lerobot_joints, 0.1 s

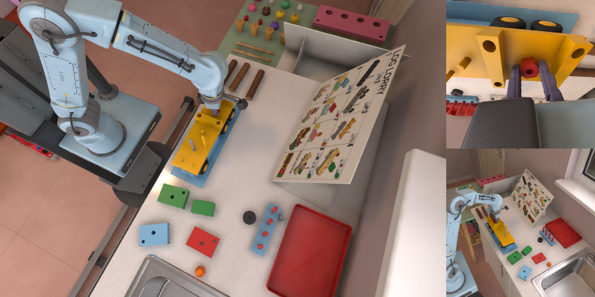R joints -30 21 -6 107 -14 62 168, 474 192 92, -1 0 -100, -30 96 0, 27. Torso joints 484. Base. Camera 709 -151 769, -21 32 -92, 90 42 -6
{"j1.pos": -29.7, "j2.pos": 20.7, "j3.pos": -6.2, "j4.pos": 107.2, "j5.pos": -13.7, "j6.pos": 61.6, "j7.pos": 168.3, "grip.pos": 37, "t1.pos": 483.9, "forward.pos": 0.0, "left.pos": 0.0, "turn_left.pos": 0.0}

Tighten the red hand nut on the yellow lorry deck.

{"j1.pos": -29.6, "j2.pos": 21.1, "j3.pos": -6.1, "j4.pos": 107.2, "j5.pos": -13.6, "j6.pos": 61.5, "j7.pos": 168.1, "grip.pos": 0, "t1.pos": 483.7, "forward.pos": 0.0, "left.pos": 0.2, "turn_left.pos": 0.0}
